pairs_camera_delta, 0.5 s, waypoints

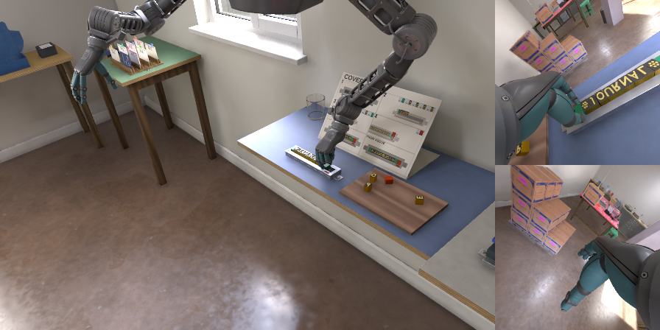R -477 -232 1276, 13 82 56, -68 49 -54, 96, tips 15 -12 123, 21 106 124, 4 106 125, -13 107 122. L 291 -3 1480, 14 82 56, 79 -43 44, 10, tips 15 -29 124, 15 -63 125, 7 -44 63, -11 -43 56. Base. Camera 891, -14 -82 -56

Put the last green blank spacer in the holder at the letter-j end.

R: position x=+0 y=+0 z=+0 | L: position x=+0 y=+0 z=+0 grip=+11 thumb thumb_x=+0 thumb_y=+8 thumb_z=+0 index index_x=+1 index_y=-10 index_z=+0 middle middle_x=+0 middle_y=+1 middle_z=+5 ring ring_x=+0 ring_y=+2 ring_z=+4
